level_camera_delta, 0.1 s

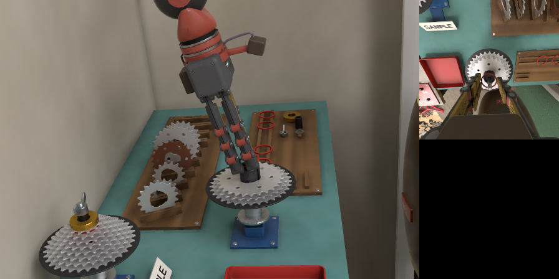R 6 423 826, 24 97 -3, 14 -1 99, 40. Base. Camera 577, -5 43 90, 99 12 0

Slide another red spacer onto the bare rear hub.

R500502501500499500494
